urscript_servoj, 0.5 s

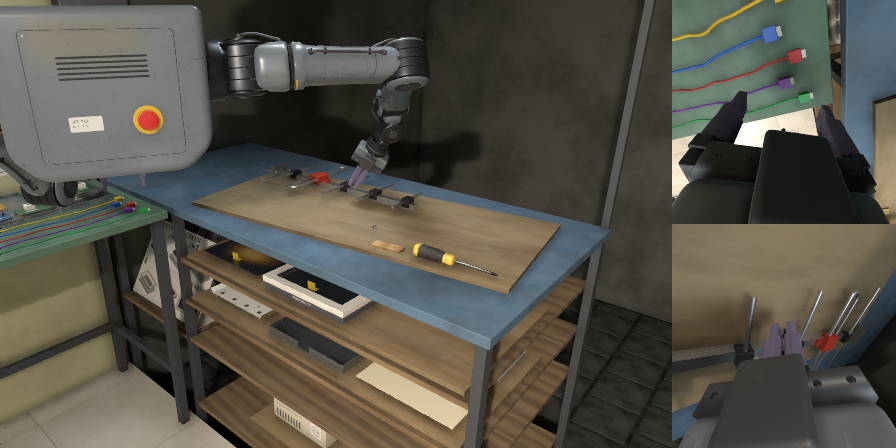R joints 81 102 -106 88 -42 27 -65, 358 -623 82, 43 32 -85, 43 75 50, 7. L joints 35 -13 -23 74 9 -111 18, 569 12 91, 0 0 -100, 0 -100 0, 94. Torso joints 490. Base. Camera -1044 -26 568, 86 -33 -38, -36 -93 0
servoj([1.4109, 1.7722, -1.8575, 1.5326, -0.7381, 0.4684, -1.1271]) # right
rq_move(235) # right
servoj([0.6137, -0.2261, -0.3971, 1.2837, 0.1486, -1.9345, 0.3120]) # left
rq_move(0) # left
set_torso([0.490])
set_base([0.000, 0.000, 0.0000])

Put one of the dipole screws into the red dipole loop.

servoj([1.3895, 1.4381, -1.7055, 1.2910, -0.9347, 0.3133, -1.8263]) # right
rq_move(254) # right
servoj([0.6135, -0.2262, -0.3958, 1.2843, 0.1485, -1.9350, 0.3112]) # left
